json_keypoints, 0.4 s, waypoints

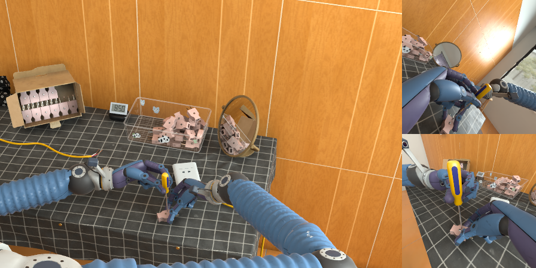R 676 -293 627, -31 56 -77, 88 47 -1, 15, tips 16 19 145, 15 61 142, 7 37 68, -9 36 58. L 673 -276 729, -38 -93 0, -92 38 -6, 11, tips 14 -27 145, 24 -54 142, 6 -52 142, -9 -36 58. Camera -521 -616 1936, 76 15 -64, 23 -97 3
{"right": {"points": [713.2, -360.8, 719.1, 660.6, -301.4, 627.4, 691.6, -284.7, 627.2], "thumb": [16.1, 18.9, 144.8], "index": [15.2, 61.4, 142.4], "middle": [6.6, 37.0, 68.2], "ring": [-9.0, 35.5, 57.9]}, "left": {"points": [718.9, -164.9, 728.4, 659.3, -270.2, 728.0, 687.5, -281.7, 729.8], "thumb": [13.9, -27.5, 145.1], "index": [24.5, -54.0, 142.3], "middle": [6.1, -52.0, 142.1], "ring": [-8.9, -36.1, 57.9]}}

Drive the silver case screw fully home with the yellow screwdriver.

{"right": {"points": [713.1, -360.6, 718.5, 667.3, -297.6, 626.7, 684.9, -288.2, 626.6], "thumb": [14.3, 28.2, 145.1], "index": [16.1, 51.8, 139.0], "middle": [7.1, 36.9, 66.1], "ring": [-8.9, 34.7, 57.5]}, "left": {"points": [671.7, -155.4, 728.7, 660.4, -275.3, 729.7, 680.6, -275.4, 731.0], "thumb": [17.6, -55.4, 142.1], "index": [20.2, -36.4, 133.8], "middle": [5.0, -41.1, 136.5], "ring": [-8.8, -35.4, 57.7]}}
